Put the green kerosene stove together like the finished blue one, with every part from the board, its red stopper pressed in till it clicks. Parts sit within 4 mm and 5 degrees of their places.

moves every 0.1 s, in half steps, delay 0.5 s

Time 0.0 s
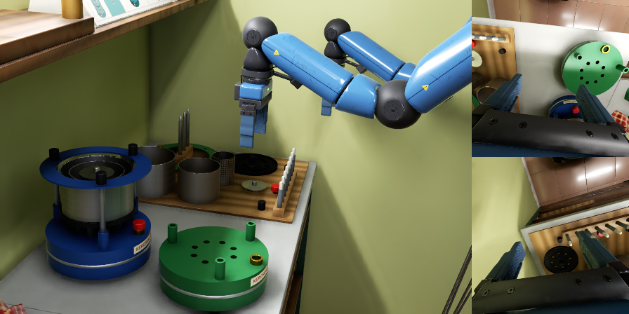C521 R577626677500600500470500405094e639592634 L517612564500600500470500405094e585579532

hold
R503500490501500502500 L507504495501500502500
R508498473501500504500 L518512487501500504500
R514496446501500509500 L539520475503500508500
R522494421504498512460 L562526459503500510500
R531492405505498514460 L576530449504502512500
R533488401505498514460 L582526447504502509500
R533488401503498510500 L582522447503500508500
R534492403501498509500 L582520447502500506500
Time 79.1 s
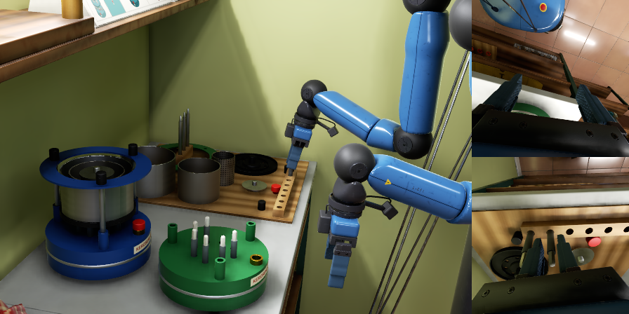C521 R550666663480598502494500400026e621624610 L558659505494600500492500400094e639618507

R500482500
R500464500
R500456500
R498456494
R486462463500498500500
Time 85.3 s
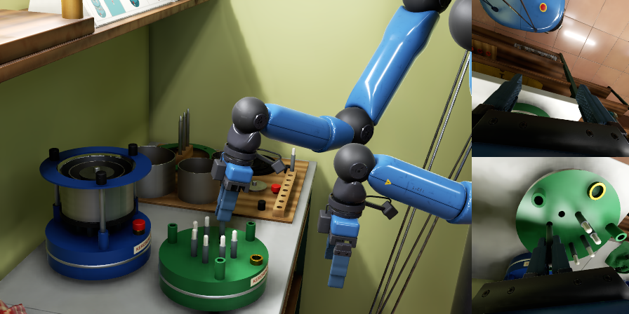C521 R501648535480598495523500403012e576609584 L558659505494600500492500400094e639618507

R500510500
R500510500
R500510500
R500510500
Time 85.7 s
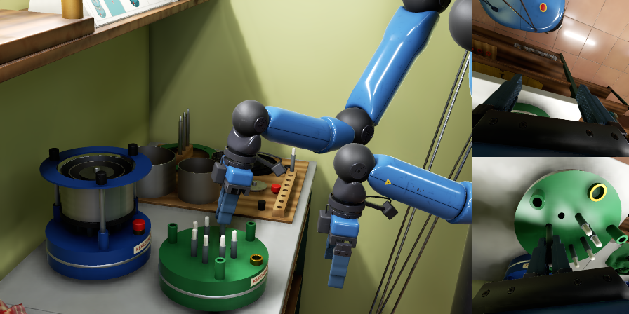C521 R501650535480598495523500403012e576609584 L558659505494600500492500400094e639618507

R500510500
R500510500
R500510500
R500510500
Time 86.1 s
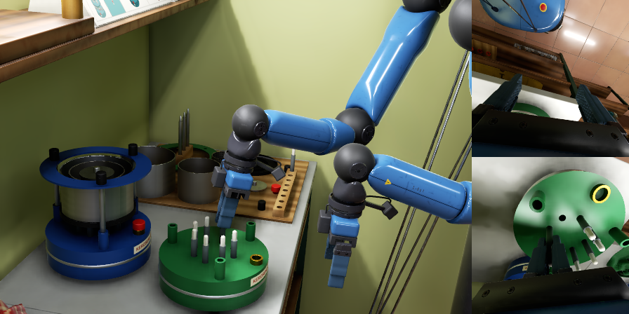C521 R501652535480598495523500403012e577609585 L558659505494600500492500400094e639618507

R500510500
R500510500
R500508500
R500508500
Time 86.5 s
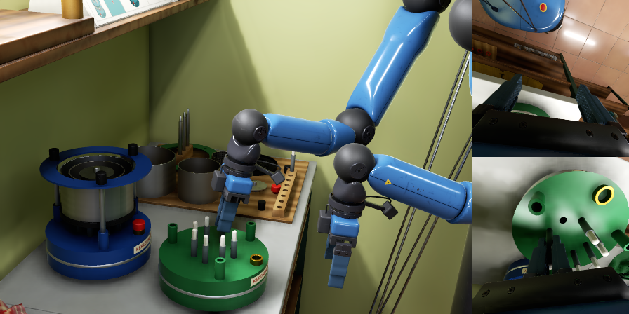C521 R501654535480598495523500403012e577609585 L558659505494600500492500400094e639618507

R499510498
R499508498
hold
R500500500
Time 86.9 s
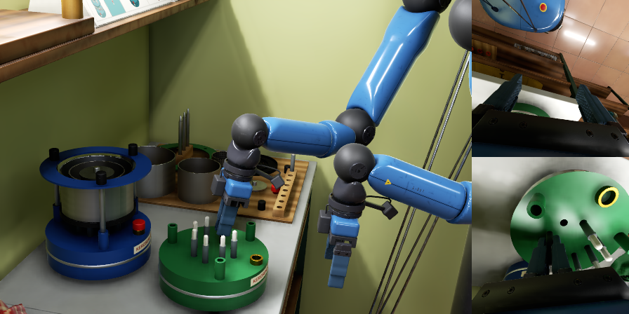C521 R501657535480598495523500403012e577610585 L558659505494600500492500400094e639618507

hold
hold
hold
hold
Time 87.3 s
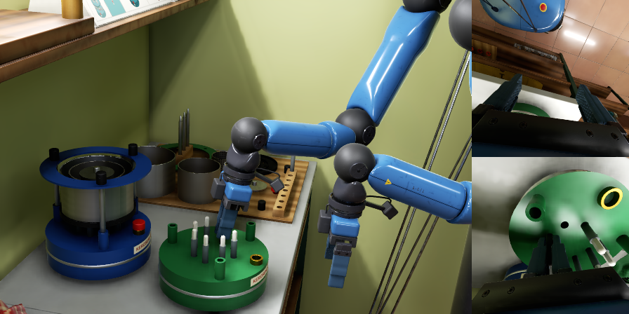C521 R501658535480598495523500403012e577610585 L558659505494600500492500400094e639618507

hold
R500500500500500500510
R500500500500500500507
hold
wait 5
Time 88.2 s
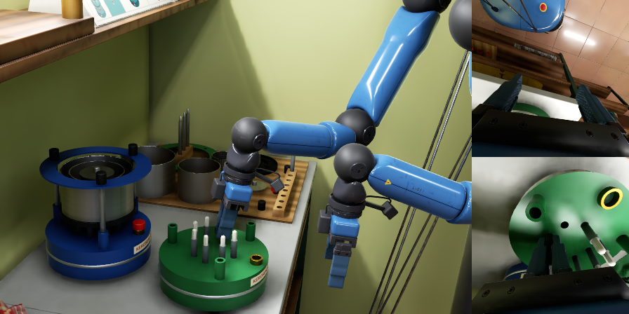C521 R501658535480598495523500403012e577610585 L558659505494600500492500400094e639618507

hold
R500480500
R500460500
R500438500
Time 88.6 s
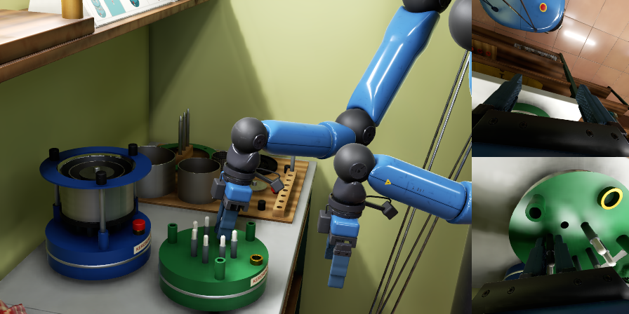C521 R501658535480598495523500403019e577610585 L558659505494600500492500400094e639618507

R501426502
R505434514501500502500
R509450533500502503500
R519468562499504506500
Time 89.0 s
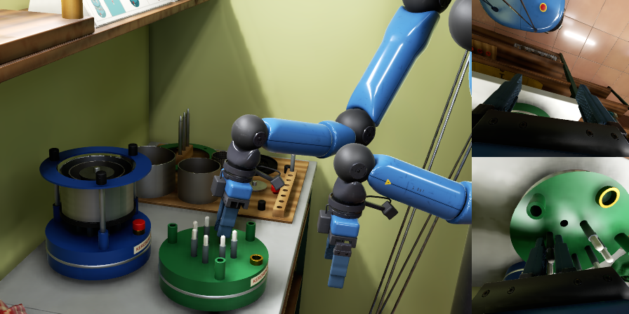C521 R501654535480598495523500403019e577609585 L558659505494600500492500400094e639618507

R530478587497506507500
R536488599497508507500
R536494602500508507500
R536498602500508507500
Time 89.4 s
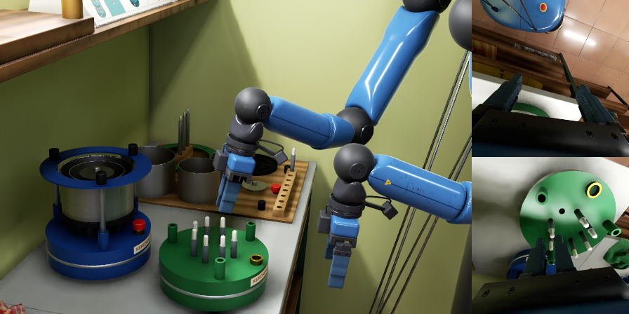C521 R502641537479598495523500403019e576609584 L558659505494600500492500400094e639618507

R536500599499510506507
R537502601501510504500
R537502604502510503500
R537502604501510502500
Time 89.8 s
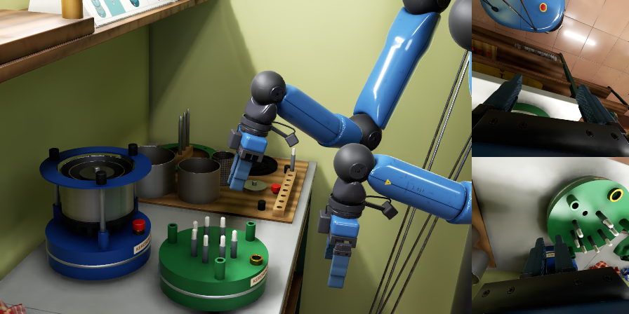C521 R508637556474596494519499402019e584615594 L558659505494600500492500400094e639618507

R537502601501510502500
R537504601501512502500
R537504601501512502500
R540504602500510500500
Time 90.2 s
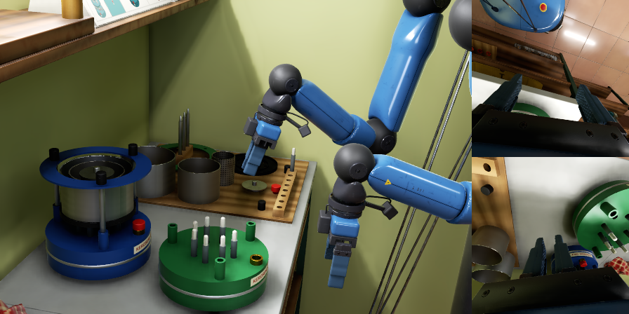C521 R516637578469595496512500401019e597621605 L558659505494600500492500400094e639618507

R540506602502510499500
R538508603502510499500
R538510603500510497500
R540512602500510497500
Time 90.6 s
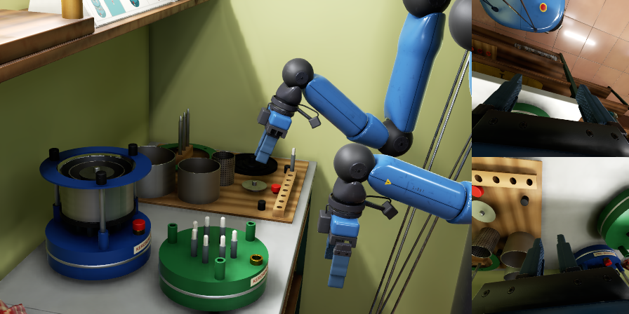C521 R524637601467595498504500400026e609623612 L558659505494600500492500400094e639618507

R539514600502510496500
R539518600501508494500
R537522601500506493500
R538526603501506492500
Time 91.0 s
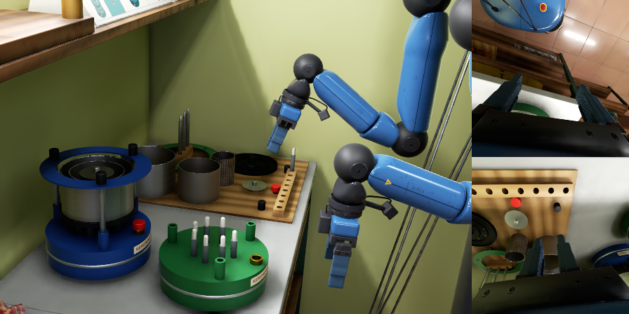C521 R533638623468595500497499400026e619624613 L558659505494600500492500400094e639618507

R538530598501506492500
R535532591501504492500
R531534579500502490500
R522528555500500493500
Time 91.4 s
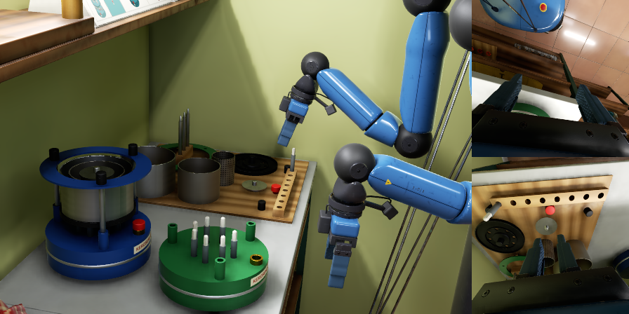C521 R542642648471596502490499401026e620624611 L558659505494600500492500400094e639618507

R511518534
R504508517500500497500
hold
R500500500502500499500
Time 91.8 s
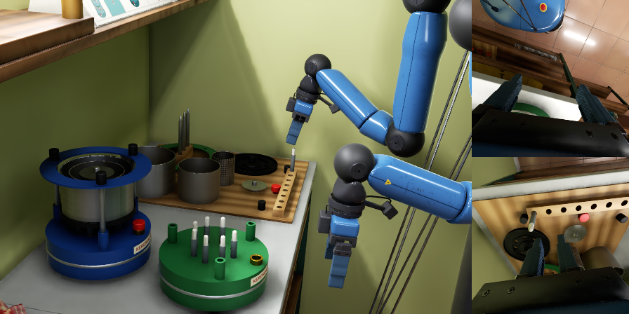C521 R549648665476597503487500401026e617624613 L558659505494600500492500400094e639618507

hold
R500504500
R499518498
R500534497
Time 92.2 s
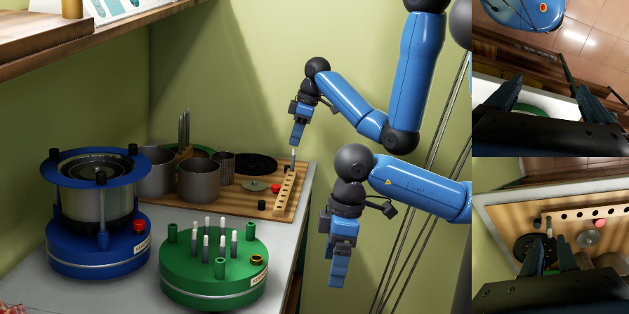C521 R552651672479598502487499401026e614624616 L558659505494600500492500400094e639618507

R500548500
R500554500
R502548499
R500534500
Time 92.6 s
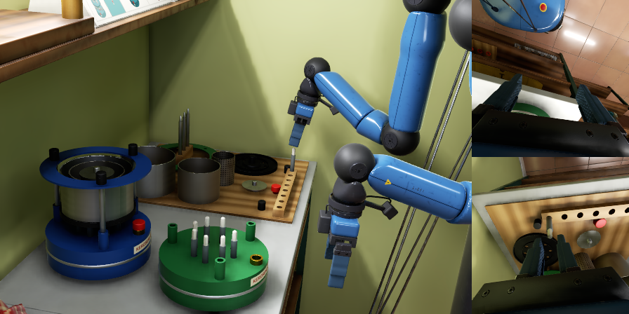C521 R552652672479598503487500401026e614624616 L558659505494600500492500400094e639618507

R500516500
R500504500
hold
R500500500500500500474
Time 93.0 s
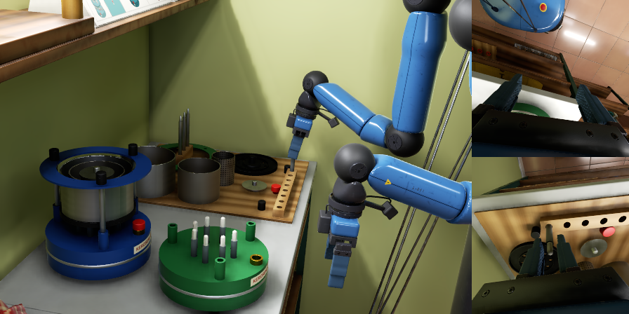C521 R552663671480598503487500401026e617624613 L558659505494600500492500400094e639618507

hold
hold
hold
hold
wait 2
